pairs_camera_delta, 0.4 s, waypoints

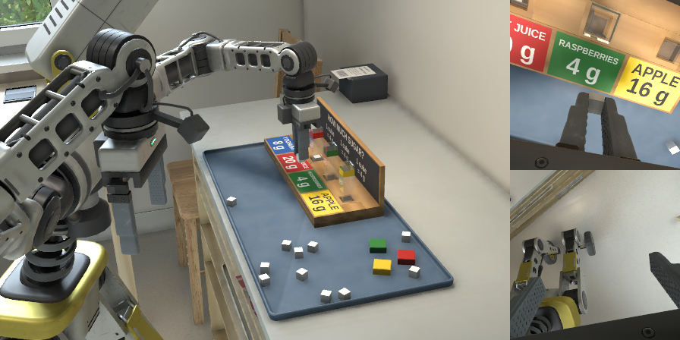R -138 61 898, 6 89 45, -16 45 -88, 110. L 100 -39 1542, 6 90 44, 33 40 -86, 15. Base. Camera 1624, -6 -89 -45

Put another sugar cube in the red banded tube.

L: position x=+26 y=-75 z=+65 rotation rx=+0.7 ry=+4.6 rz=+2.5 grip=-4 | base forward=+0 left=+0 turn_left=+0.0
